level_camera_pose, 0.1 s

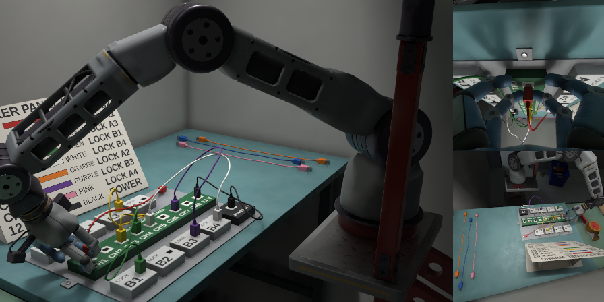R -275 505 872, 31 85 43, -84 3 55, 46, tips 18 -31 130, 18 32 130, -18 12 144, -18 -15 144. Base. Camera 533, 0 31 95, 100 -1 0
R431626468531585543416503555046t500500500i500500500m500500500r500500500 B500500500

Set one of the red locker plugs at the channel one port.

R431627468531585543416503555046t500501500m500506499r500493500
